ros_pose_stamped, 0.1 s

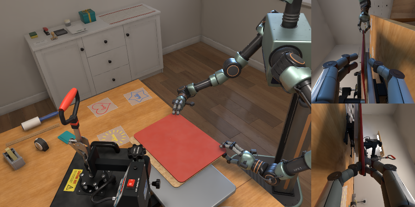R 550 134 108, 4 99 9, -7 -9 99, 0, tips 0 -10 145, 12 7 145, -12 6 146. L 291 353 106, 90 -45 3, 7 8 -99, 24, tips 0 21 146, 12 -20 147, -12 -20 147. Camera 322 1244 1062, 23 -76 -61, -97 -23 -8
right_pose: {position: {x: 0.5499, y: 0.1335, z: 0.1078}, orientation: {x: -0.009, y: 0.673, z: 0.738, w: 0.042}}
right_gripper: {position: 0.0000}
right_thumb: {thumb_x: 0.0000, thumb_y: -0.0096, thumb_z: 0.1445}
right_index: {index_x: 0.0115, index_y: 0.0072, index_z: 0.1453}
right_middle: {middle_x: -0.0115, middle_y: 0.0058, middle_z: 0.1458}
left_pose: {position: {x: 0.2905, y: 0.3531, z: 0.1061}, orientation: {x: -0.335, y: 0.611, z: -0.589, w: 0.409}}
left_gripper: {position: 0.0242}
left_thumb: {thumb_x: 0.0000, thumb_y: 0.0212, thumb_z: 0.1458}
left_index: {index_x: 0.0115, index_y: -0.0200, index_z: 0.1466}
left_middle: {middle_x: -0.0115, middle_y: -0.0202, middle_z: 0.1467}

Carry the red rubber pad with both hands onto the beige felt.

right_pose: {position: {x: 0.5495, y: 0.1334, z: 0.1085}, orientation: {x: -0.011, y: 0.673, z: 0.739, w: 0.042}}
right_thumb: {thumb_x: 0.0000, thumb_y: 0.0142, thumb_z: 0.1313}
right_index: {index_x: 0.0115, index_y: -0.0215, index_z: 0.1264}
right_middle: {middle_x: -0.0115, middle_y: -0.0147, middle_z: 0.1345}
left_pose: {position: {x: 0.2909, y: 0.3204, z: 0.1059}, orientation: {x: -0.351, y: 0.606, z: -0.581, w: 0.415}}
left_gripper: {position: 0.0238}
left_index: {index_x: 0.0115, index_y: -0.0201, index_z: 0.1466}
left_middle: {middle_x: -0.0115, middle_y: -0.0204, middle_z: 0.1467}
